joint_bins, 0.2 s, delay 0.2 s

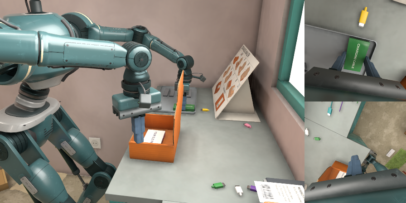R joints 115 53 -119 100 -77 79 -90, 470 -282 183, 1 1 -100, -74 -67 -1, 0. L joints 81 50 -101 80 87 -72 34, 514 329 25, 0 0 -100, 6 -100 0, 53. Torso joints 342. Base. Camera 646 -848 519, -22 90 -37, 97 23 -1

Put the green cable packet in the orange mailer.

128 128 128 129 127 127 128 0 144 134 128 140 133 114 132 110 129 128 128 128
